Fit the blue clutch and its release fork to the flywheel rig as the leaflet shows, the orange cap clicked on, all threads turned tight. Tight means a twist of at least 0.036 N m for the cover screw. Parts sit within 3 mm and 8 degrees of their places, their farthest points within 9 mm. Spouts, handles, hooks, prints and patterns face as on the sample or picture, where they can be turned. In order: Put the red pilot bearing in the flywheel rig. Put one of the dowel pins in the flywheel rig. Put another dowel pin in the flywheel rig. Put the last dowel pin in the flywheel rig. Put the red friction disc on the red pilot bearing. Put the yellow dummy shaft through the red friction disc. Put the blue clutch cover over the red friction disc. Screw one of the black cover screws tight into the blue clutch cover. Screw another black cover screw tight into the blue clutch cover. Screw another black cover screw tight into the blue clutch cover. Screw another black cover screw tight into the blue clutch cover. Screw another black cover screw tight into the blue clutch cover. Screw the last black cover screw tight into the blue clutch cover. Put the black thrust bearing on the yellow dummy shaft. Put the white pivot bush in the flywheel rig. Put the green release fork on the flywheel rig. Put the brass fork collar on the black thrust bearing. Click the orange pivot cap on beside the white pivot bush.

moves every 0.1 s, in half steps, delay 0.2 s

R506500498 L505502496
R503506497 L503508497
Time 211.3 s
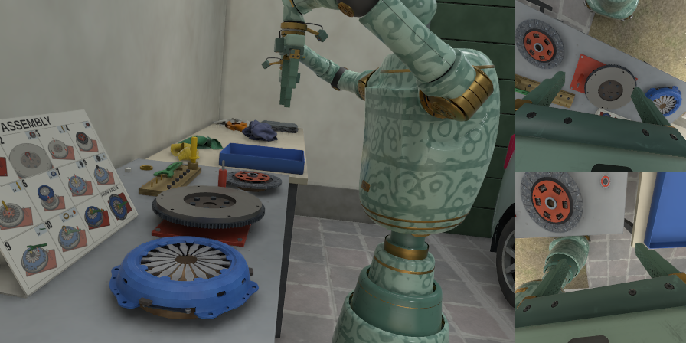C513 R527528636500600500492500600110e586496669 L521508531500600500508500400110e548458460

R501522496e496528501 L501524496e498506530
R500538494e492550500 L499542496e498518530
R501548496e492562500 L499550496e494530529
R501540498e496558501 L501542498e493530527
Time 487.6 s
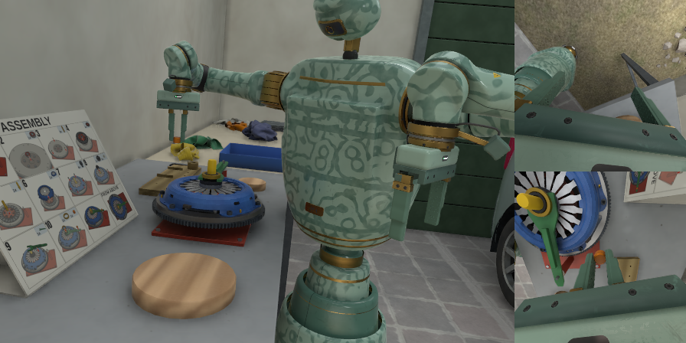C513 R449550527502600490400501491018e454509603 L564554396500600500428500431110e637507400

B458522476
B458522476
B462521478
B471516483
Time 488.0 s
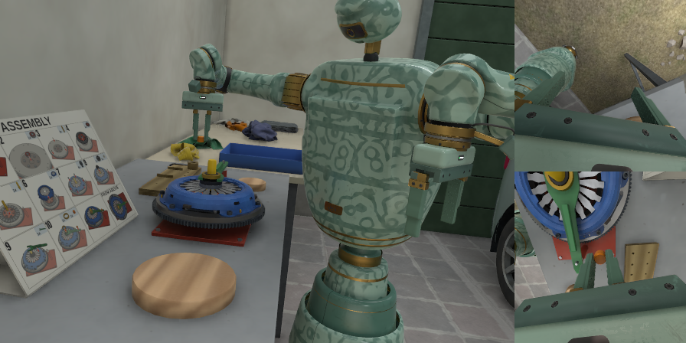C513 R468550539500600490400500497018e477509615 L574554402500600499423499436110e646507401

B482510489
hold
hold
hold
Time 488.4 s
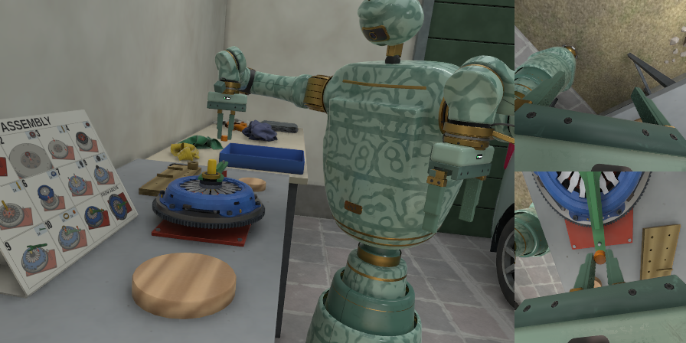C513 R478550546500599490400500501018e489509620 L580553405499600499421499438110e651507401

hold
hold
hold
hold
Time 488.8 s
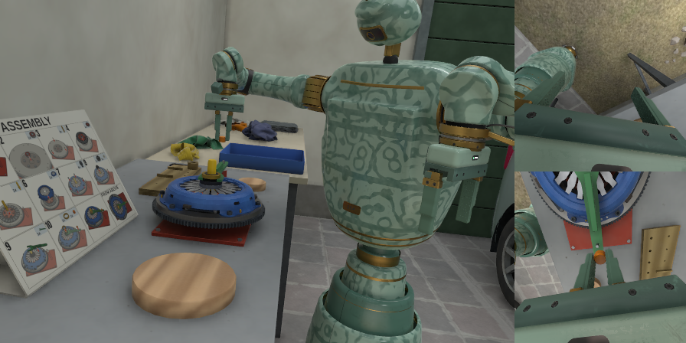C513 R477550545500600490400500501018e489509620 L579553404500600499421499438110e651507400

hold
hold
R504514499
R506526498500498500500
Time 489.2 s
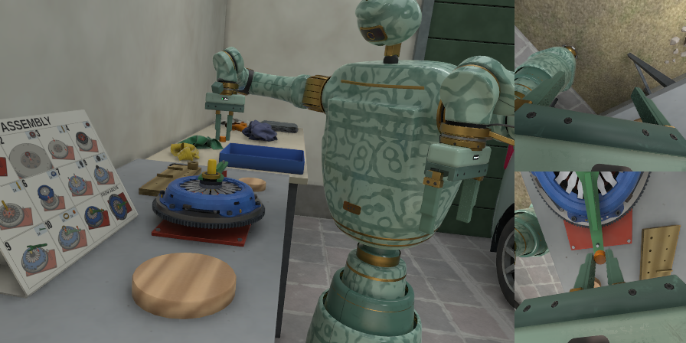C513 R477550545500600490400500501018e489509620 L579553404500600499421499438110e651507400

R503530497
R501530498
R499520498
hold
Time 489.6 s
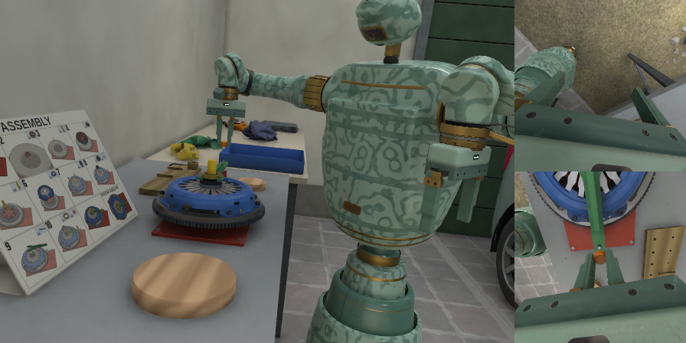C513 R478555545500600490400500500018e489510620 L579553404500600499421499438110e651507400

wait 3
R497504497
hold
R497504497
hold
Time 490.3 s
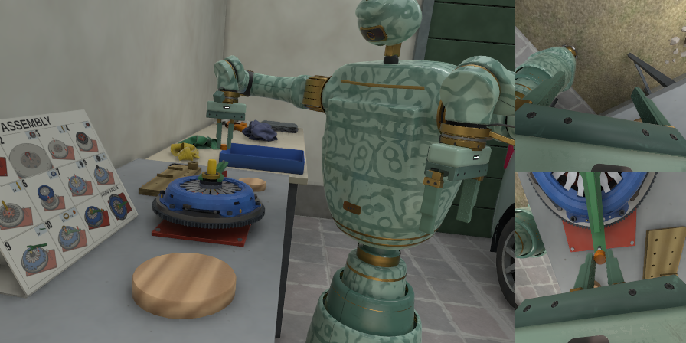C513 R478556545500600490400500500018e489510620 L579553404500600499421499438110e651507400

hold
hold
R500514500
R500524500
R502532501
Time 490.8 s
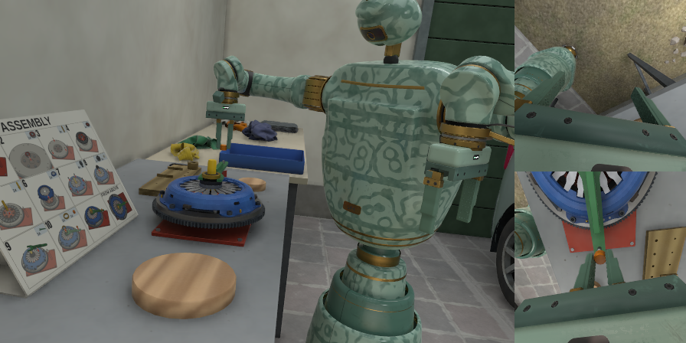C513 R478557545500600490400500500018e489510620 L579553404500600499421499438110e651507400

R502534501498502501500
R502526499
R500520500500500500500
R498516499
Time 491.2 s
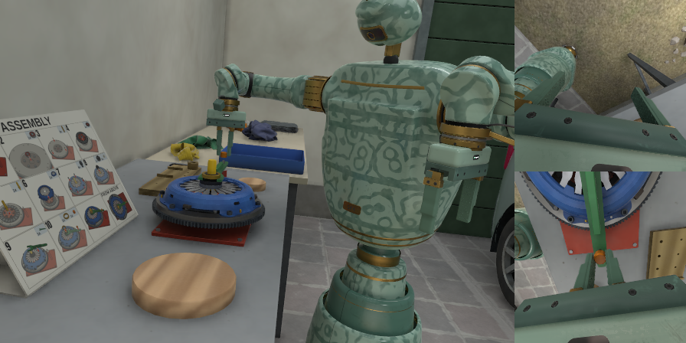C513 R479563545500599489400500501018e490511621 L579553404500600499421499438110e651507400

R498516499
R499516498
R498514499
R498510499
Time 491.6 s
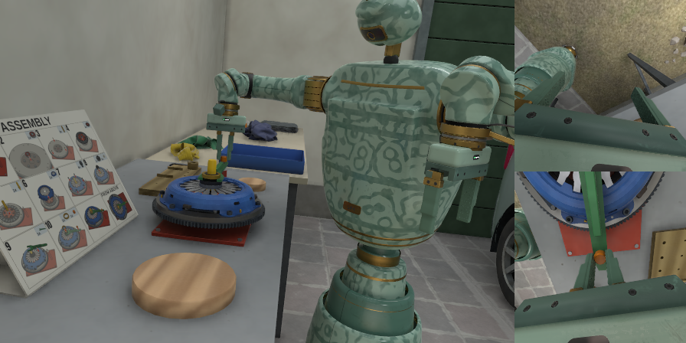C513 R479565545500599490400500500018e490512621 L579553404500600499421499438110e651507400

hold
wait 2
R498504499500500500510
hold
hold
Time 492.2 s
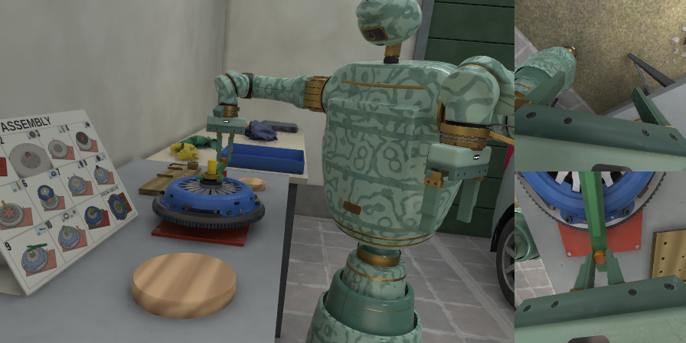C513 R479566545500599490400500500018e490512621 L579554404500600499421499438110e651507400

hold
R500500500502500499500
R498494501506500498500
R498488499510500499500
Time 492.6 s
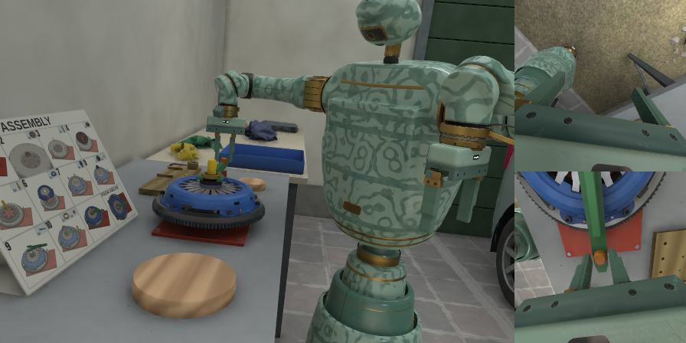C513 R479566545500599490400500500028e490512621 L579553404500600499421499438110e651507400

R498486499513500501500
R498486499513500501500
R498492499508500500500
hold
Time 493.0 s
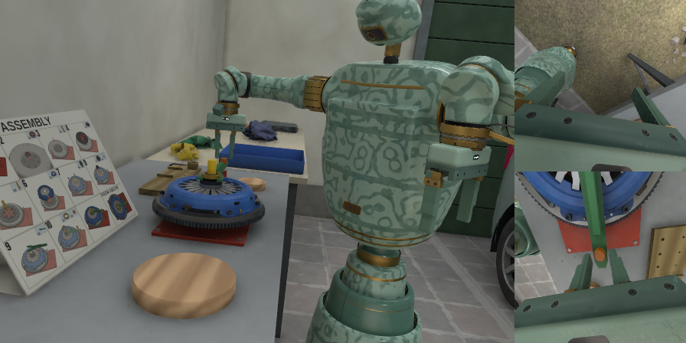C513 R479563545500600498400500500028e487511617 L579554404500600499421499438110e651507400

R498504501502500499500
R498502501502500499472
hold
hold
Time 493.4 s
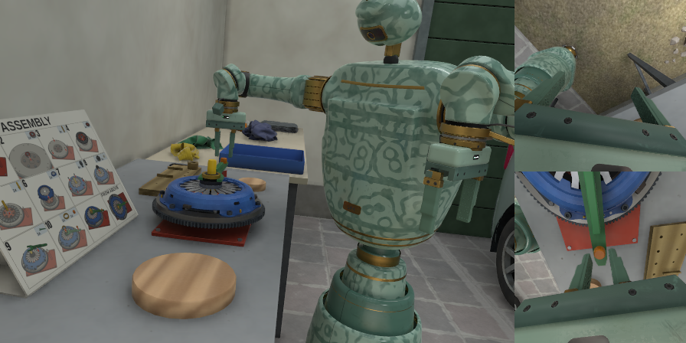C513 R479562545500600500400500500028e486511616 L579553404500600499421499438110e651507400

R499504498
hold
R498508499
R498510499
R500512500
